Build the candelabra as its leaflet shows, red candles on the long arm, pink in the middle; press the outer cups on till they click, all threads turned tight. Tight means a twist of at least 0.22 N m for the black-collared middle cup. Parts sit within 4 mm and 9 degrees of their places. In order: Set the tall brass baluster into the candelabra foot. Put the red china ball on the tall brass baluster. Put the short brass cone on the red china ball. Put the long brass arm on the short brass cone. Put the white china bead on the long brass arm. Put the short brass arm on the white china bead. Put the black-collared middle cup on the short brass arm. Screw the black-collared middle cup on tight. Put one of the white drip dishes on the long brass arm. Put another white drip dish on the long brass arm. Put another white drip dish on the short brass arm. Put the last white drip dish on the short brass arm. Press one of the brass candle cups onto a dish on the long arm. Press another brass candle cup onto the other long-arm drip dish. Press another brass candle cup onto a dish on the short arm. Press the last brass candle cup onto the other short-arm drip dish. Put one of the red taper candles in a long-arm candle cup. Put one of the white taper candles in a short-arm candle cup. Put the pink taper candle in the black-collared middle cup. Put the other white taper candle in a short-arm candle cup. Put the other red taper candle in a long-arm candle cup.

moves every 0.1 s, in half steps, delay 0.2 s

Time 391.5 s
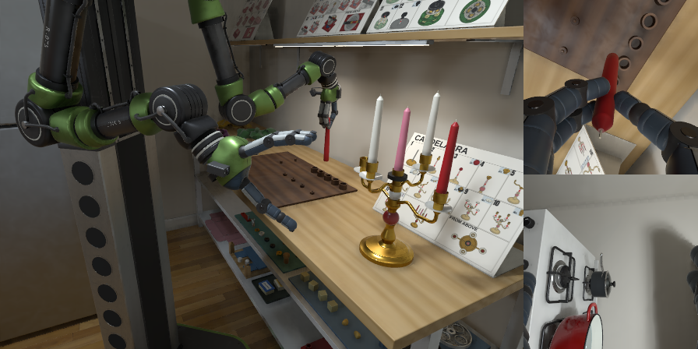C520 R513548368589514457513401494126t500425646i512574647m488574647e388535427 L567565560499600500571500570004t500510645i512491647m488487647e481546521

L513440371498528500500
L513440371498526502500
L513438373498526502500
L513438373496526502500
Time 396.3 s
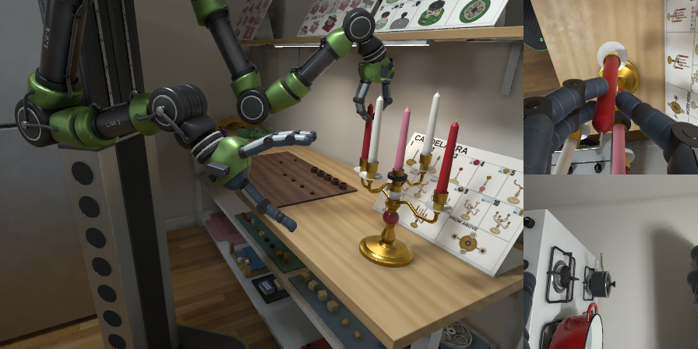C520 R513548368589514457513401494126t500425646i512574647m488574647e388535427 L577543478495600498598505517011t500514646i512488647m488484647e498539500

Lm500501500
Lm500502500
Lm500502500
hold
hold
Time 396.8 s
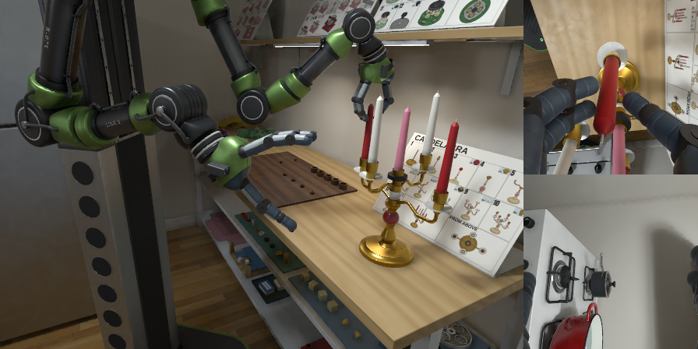C520 R513548368589514457513401494126t500425646i512574647m488574647e388535428 L577543478495600498598505517020t500519646i512482647m488482647e498539500

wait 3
L498488502
L498468502
L498442502
L496420502
L485426521500492500500t500507500i500493500m500493500
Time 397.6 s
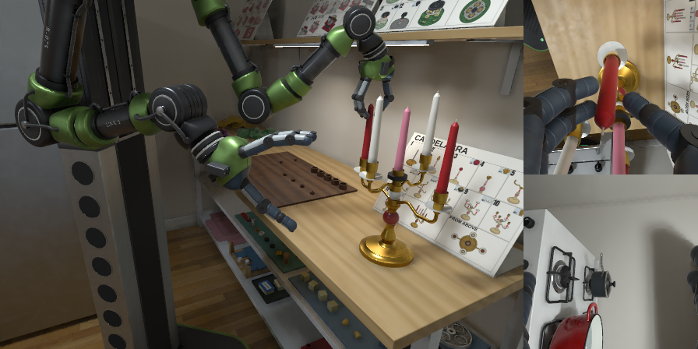C520 R513548368589514457513401494126t500425646i512574647m488574647e388535428 L577538479496600498598505517020t500519646i512482647m488482647e500538499

L461462554500480498500t500515500i500485500m500485500
L438502587500468498500
L426530608502460498500
L422538614502458498500
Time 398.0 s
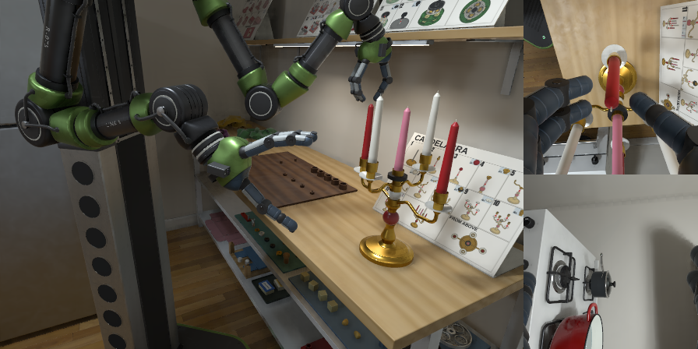C520 R513548368589514457513401494126t500425646i512574647m488574647e388535428 L572531486497600498597504526043t500531646i512471647m488471647e501538500

L424540612502458496500
L431538602504462496500
L444532581504468498500
L461522556504478500500
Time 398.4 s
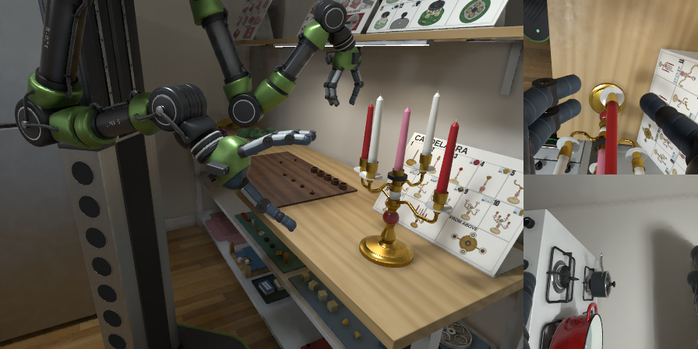C520 R513548368589514457512401494126t500425646i512574647m488574647e388535428 L560537505500600498587501548050t500534646i512467647m488467647e487544508

L478510531502488500500
L489504513
hold
hold
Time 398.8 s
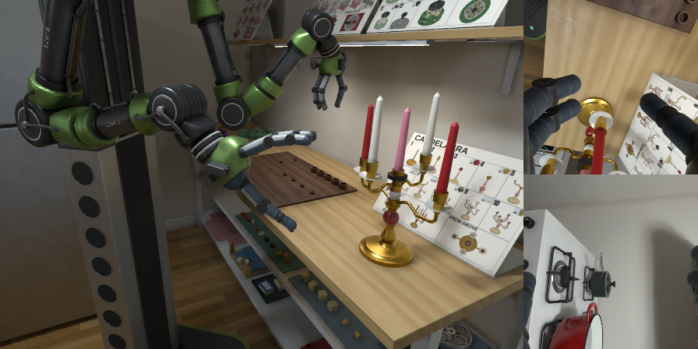C520 R513548368589514457513401494126t500425646i512574647m488574647e388535427 L555540512500600499582500557050t500534646i512467647m488467647e480546511

hold
hold
hold
hold
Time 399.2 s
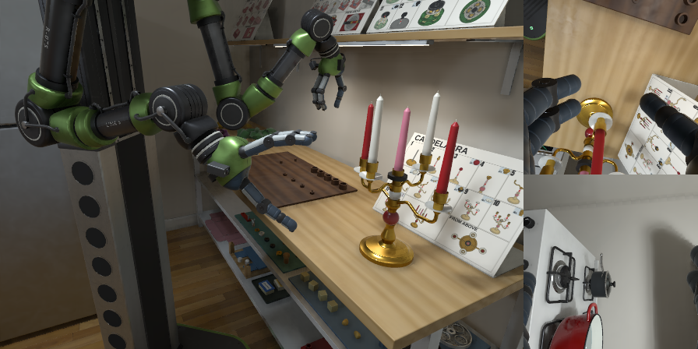C520 R513548368589514457513401494126t500425646i512574647m488574647e388535427 L555540512500600499582500557050t500534646i512467647m488467647e480546511

hold
hold
hold
hold
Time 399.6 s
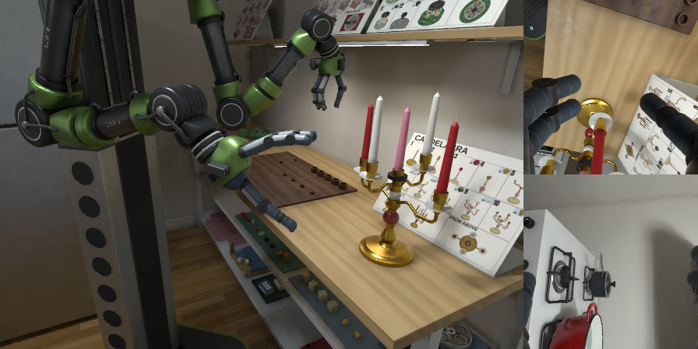C520 R513548368589514457513401494126t500425646i512574647m488574647e388535427 L555540512500600499582500557050t500534646i512467647m488467647e480546511

done
